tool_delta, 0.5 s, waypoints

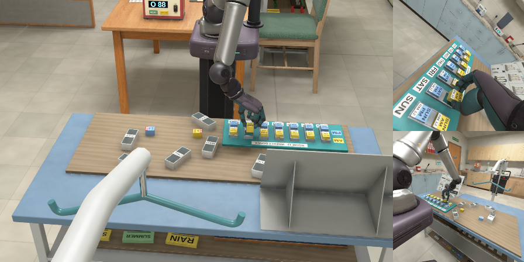R 194 958 1501, 0 100 0, 100 0 -10, 21, tips 15 28 125, 24 64 126, 6 65 125, -10 43 56, -22 41 51. Base. Camera 1037, 0 55 83, 100 0 0

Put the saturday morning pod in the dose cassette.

R499498502500500500486t502515496i499492498m500493497r500500500l500500500 B500500500
